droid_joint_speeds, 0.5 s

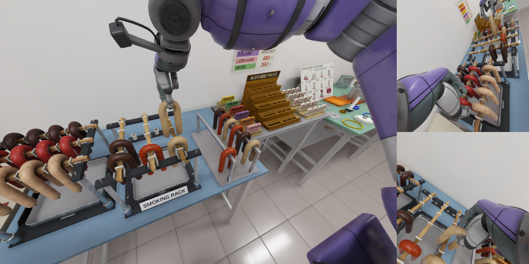R joints 148 37 -100 110 82 -78 74, 517 -78 1136, -1 1 -100, 100 2 -1, 18, tips 15 30 124, 24 62 126, 6 63 125, -11 43 56. L joints 129 75 -81 80 112 -81 -37, 507 404 1118, 0 0 -100, -71 71 0, 30, tips 15 -24 125, 24 -69 125, 6 -69 125, -10 -40 66. Torso joints 421. Base. Camera 169 -31 1312, 71 -28 -65, -37 -93 0

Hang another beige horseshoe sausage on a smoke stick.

[-0.26, 0.04, -0.13, 0.20, -0.39, 0.13, 0.25, 0.97, -0.002, 0.000, 0.002, 0.000, 0.000, 0.000, 0.000, 0.000, 0.000, 0.000, 0.000, 0.000, 0.00, 0.00, 0.00, 0.00, 0.00, 0.00, 0.00, 0.69, 0.000, 0.000, 0.000, 0.000, 0.000, 0.000, 0.000, 0.000, 0.000, 0.000, 0.000, 0.000, 0.000, 0.000, 0.000, 0.000]
